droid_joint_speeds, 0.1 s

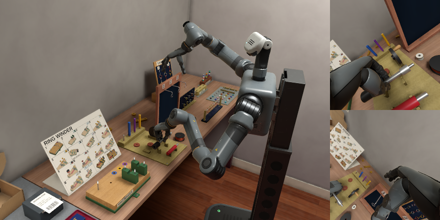R joints 90 61 -45 105 -104 101 -121, 501 -67 432, 0 0 -100, 100 0 0, 96, tips 17 -13 122, 29 106 123, 6 107 125, -18 107 121. L joints 18 44 -43 127 20 -75 48, 502 96 81, -2 -5 -100, -97 25 0, 5, tips 16 -34 123, 24 -56 125, 6 -57 124, -13 -42 57. Torso joints 655. Base. Camera 77 1556 1069, 24 -85 -47, -96 -29 4

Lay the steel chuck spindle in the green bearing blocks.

[0.00, -0.01, 0.00, -0.01, 0.00, 0.00, 0.00, 0.00, 0.000, 0.000, 0.000, 0.000, 0.000, 0.000, 0.000, 0.000, 0.000, 0.000, 0.000, 0.000, 0.02, 0.32, 0.49, 0.24, 0.53, -0.22, -0.21, 1.00, 0.000, 0.000, 0.000, 0.000, 0.000, 0.000, 0.000, 0.000, 0.000, 0.000, 0.000, 0.000, 0.000, 0.000, 0.000, 0.00]
